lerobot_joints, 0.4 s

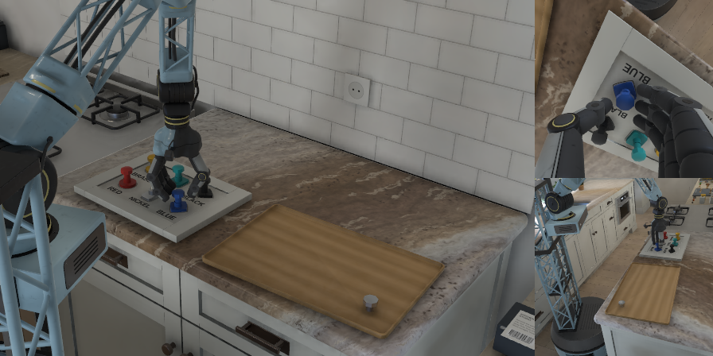R joints 24 47 26 110 -37 32 -70, 679 -43 984, 0 0 -100, -12 99 0, 38, tips 0 -32 176, 30 29 178, 0 29 178, -30 29 178. Torso joints 679. Camera -863 -718 1913, 85 25 -47, 29 -96 2
{"j1.pos": 23.9, "j2.pos": 46.7, "j3.pos": 25.6, "j4.pos": 109.7, "j5.pos": -36.8, "j6.pos": 32.1, "j7.pos": -70.2, "grip.pos": 25, "thumb_x.pos": 0.0, "thumb_y.pos": -31.8, "thumb_z.pos": 176.0, "index_x.pos": 30.3, "index_y.pos": 28.6, "index_z.pos": 177.8, "middle_x.pos": 0.0, "middle_y.pos": 29.4, "middle_z.pos": 178.1, "ring_x.pos": -30.3, "ring_y.pos": 28.7, "ring_z.pos": 177.8, "t1.pos": 679.4}

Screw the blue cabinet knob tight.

{"j1.pos": 23.8, "j2.pos": 46.6, "j3.pos": 25.5, "j4.pos": 109.8, "j5.pos": -36.8, "j6.pos": 32.0, "j7.pos": -70.0, "grip.pos": 5, "thumb_x.pos": 0.0, "thumb_y.pos": 0.9, "thumb_z.pos": 165.7, "index_x.pos": 30.3, "index_y.pos": 5.2, "index_z.pos": 171.0, "middle_x.pos": 0.0, "middle_y.pos": 7.1, "middle_z.pos": 171.9, "ring_x.pos": -30.3, "ring_y.pos": 28.8, "ring_z.pos": 177.8, "t1.pos": 679.4}
